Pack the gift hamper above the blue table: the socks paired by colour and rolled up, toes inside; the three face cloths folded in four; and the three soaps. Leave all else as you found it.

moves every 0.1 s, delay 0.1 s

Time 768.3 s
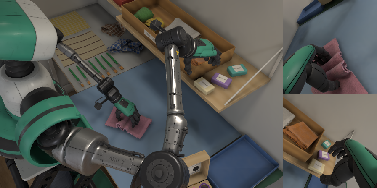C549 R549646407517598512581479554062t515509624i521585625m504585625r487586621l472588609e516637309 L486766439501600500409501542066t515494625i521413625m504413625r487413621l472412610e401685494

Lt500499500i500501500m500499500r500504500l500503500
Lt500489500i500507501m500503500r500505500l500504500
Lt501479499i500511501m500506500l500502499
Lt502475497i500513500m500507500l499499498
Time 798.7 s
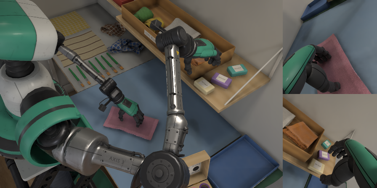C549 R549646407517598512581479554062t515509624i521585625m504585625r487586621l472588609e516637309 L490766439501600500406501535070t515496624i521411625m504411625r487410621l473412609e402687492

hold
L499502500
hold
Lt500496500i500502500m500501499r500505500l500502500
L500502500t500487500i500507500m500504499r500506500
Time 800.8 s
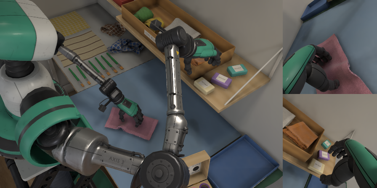C549 R549646407517598512581479554062t515509624i521585625m504585625r487586621l472588609e516637309 L490766438501600500406501535048t515481624i521420625m504417625r488420622l472418609e402688492

Lt501481496i500513498m500509499r500505500l500505500
Lt500493499i500509499m500507500r500508500l500508500
Lt500500501i500504500r500506500l500506500
Lt500508503i500499501m500500501r500501500l500501500
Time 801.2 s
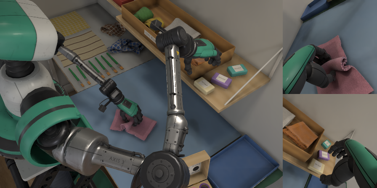C549 R549646407517598512581479554062t515509624i521585625m504585625r487586621l472588609e516637309 L490767438501600500406501535022t516466621i521430624m504426624r488426622l472425609e402688492

Lt499514503i500494501m500498501r500497500l500496500
Lt499515502i500493501m500497501r500496500l500495500
L500503501t499513502i500493501
L500503501t500511501i500494501m500497501
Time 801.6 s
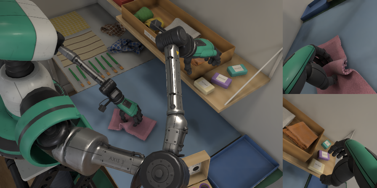C549 R549646407517598512581479554062t515509624i521585625m504585625r487586621l472588609e516637309 L490766439501600500406501535039t515479624i521426625m504425625r488424622l472421609e402688492

Lt500508501
Lt500507500i500496500
L499503500t500497500i500501500m500500501r500504500l500505500
L499502500t501486498i500506499m500503500r500506500l500506500
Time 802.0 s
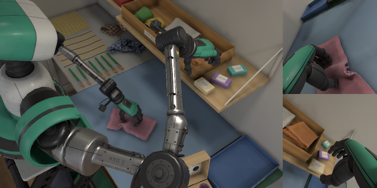C549 R549646407517598512581479554062t515509624i521585625m504585625r487586621l472588609e516637309 L491766439501600500406501535046t515485624i521424625m504424625r488424622l472422609e402688492

Lt502477496i500511498m500505499
L499503501t502476495i500512498m500506499l500503500
Lt501483496i500510499m500506499r500503500l500503500
Lt500493498m500505499r500505500l500505500
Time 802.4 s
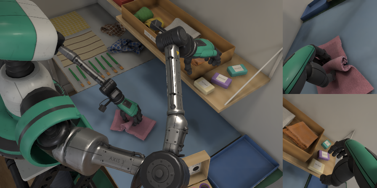C549 R550646407517598512581479554062t515509624i521585625m504585625r487586621l472588609e516637309 L491767439501600500406501535014t516461620i521434624m504429624r488430622l472428609e402688492

L499502500t500500501m500504500r500506500l500506500
L499503500t500503502i500503500r500505500
Lt499505502i500502500l500503500
Lt499505501i500501500r500503500l500503500
Lt499504501m500501501r500501500l500501500
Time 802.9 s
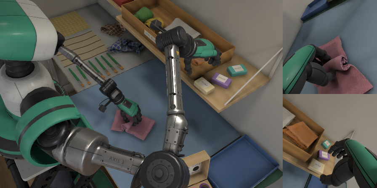C549 R549646407517598512581479554062t515509624i521585625m504585625r487586621l472588609e516637309 L491767438501600500406501535016t516464622i521435625m504432624r488436622l472434609e402688491

Lt500506502i500499501m500500501r500498500l500498500
Li500498501m500499501r500498500
Lt500499500i500501500m500501500r500502500l500501500
Lt501490498i500505499m500503500l500503500
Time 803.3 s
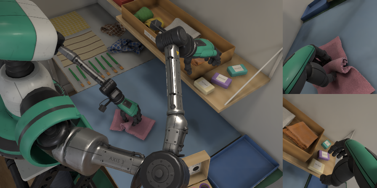C549 R549646407517598512581479554062t515509624i521585625m504585625r487586621l472588609e516637309 L491766438501600500406501535020t515469624i521435625m504432625r487436622l472434609e402688491

Lt502483495i499509498m500505499
L499503501t502481493i499510497m500506498r500502500
Lt502484494i499511497m500506498r500502500l501502500
Lr500502500
hold
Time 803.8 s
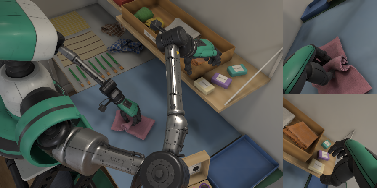C549 R549646407517598512581479554062t515509624i521585625m504585625r487586621l472588609e516637309 L491766438501600500406501535009t515461622i520438625m504436624r487439622l473438609e402688492

Lt502485494r500502500l500501500
L499503501i500511497
Lm500505499
Ll500501500
Lt502484494r500502499
Ll500501500
Li500512496
Lm500505498r500502500l500501500
Lt502483493
hold
Lm500505499
L499502501
L499499501
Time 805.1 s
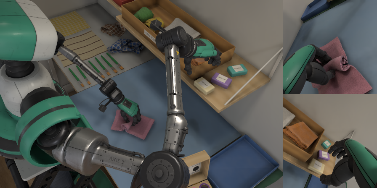C549 R549646407517598512581479554062t515509624i521585625m504585625r487586621l472588609e516637309 L491766438501600500406501535008t516461622i521438625m504437624r487441622l473440609e402688492

L499494500
L499487500500500501500
L500481500500500501500
L500478500500500501500
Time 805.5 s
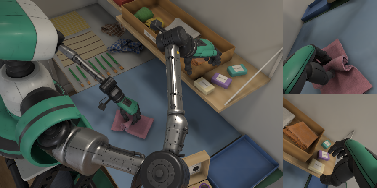C549 R550646407517598512581479554062t515509624i521585625m504585625r487586621l472588609e516637309 L490763439500600500406500535008t516461623i521438625m504438625r487441622l473440609e402687492

L500476500500499501500
L500473500500497501500
L501470502500493501500
L501466503500489500500
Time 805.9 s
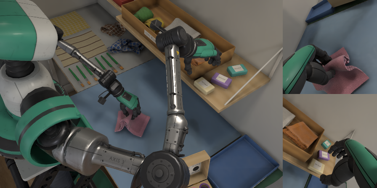C549 R549646407517598512581479554062t515509624i521585625m504585625r487586621l472588609e516637309 L490750439499600500405499530008t516461623i521438625m504438625r487442622l473440609e401682495

L501462504500487500500i499512496e499490505
L501460505500486501500
L502458505500486501500
L502457505500487500500
